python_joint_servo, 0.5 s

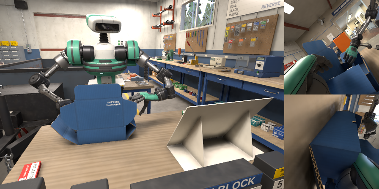R joints 18 53 -46 107 43 -11 -63, 509 -136 838, 85 1 -52, 3 100 7, 0, tips 19 37 107, 19 51 108, 7 45 61, -11 43 56, -22 42 51. L joints 38 48 -40 82 134 -64 -87, 493 136 938, 7 -64 -76, -9 76 -65, 78, tips 15 0 125, 21 -93 125, 4 -93 125, -13 -94 122, -28 -95 107. Torso joints 292. Base. Camera 1259 -1 1252, -93 22 -29, 23 97 0
right.servo_j([0.320, 0.922, -0.808, 1.874, 0.755, -0.184, -1.102])
right.gripper.move(0.000)
right.move_thumb(0.019, 0.037, 0.107)
right.move_index(0.019, 0.051, 0.108)
right.move_middle(0.007, 0.045, 0.061)
right.move_ring(-0.011, 0.043, 0.056)
right.move_little(-0.022, 0.042, 0.051)
left.servo_j([0.671, 0.836, -0.705, 1.430, 2.331, -1.123, -1.512])
left.gripper.move(0.078)
left.move_thumb(0.015, 0.000, 0.125)
left.move_index(0.021, -0.093, 0.125)
left.move_middle(0.004, -0.093, 0.125)
left.move_ring(-0.013, -0.094, 0.122)
left.move_little(-0.028, -0.095, 0.107)
torso.move(0.292)
base.move(0.000, 0.000, 0.000)

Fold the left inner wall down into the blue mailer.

right.servo_j([0.314, 0.933, -0.827, 1.849, 0.746, -0.106, -1.131])
right.move_thumb(0.020, 0.048, 0.102)
right.move_index(0.022, 0.039, 0.099)
right.move_middle(0.007, 0.045, 0.062)
right.move_ring(-0.010, 0.043, 0.056)
left.servo_j([0.569, 0.837, -0.658, 1.415, 2.380, -1.117, -1.603])
left.gripper.move(0.052)
left.move_thumb(0.015, -0.017, 0.124)
left.move_index(0.021, -0.078, 0.125)
left.move_middle(0.004, -0.082, 0.125)
left.move_ring(-0.013, -0.082, 0.122)
left.move_little(-0.028, -0.084, 0.109)
